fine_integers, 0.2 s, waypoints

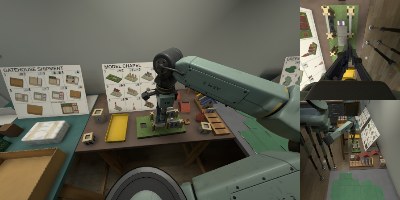R 523 -87 982, 0 0 -100, -100 -6 0, 6. Base. Head -5 43. Camera 239 -7 1346, 73 -7 -68, -9 -100 0
52304,-8670,98206,22802,-21575,5,592,0,0,0,-887,7457

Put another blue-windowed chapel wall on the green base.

52304,-8670,97606,22809,-21581,22,15,-11,-6,1,-887,7457
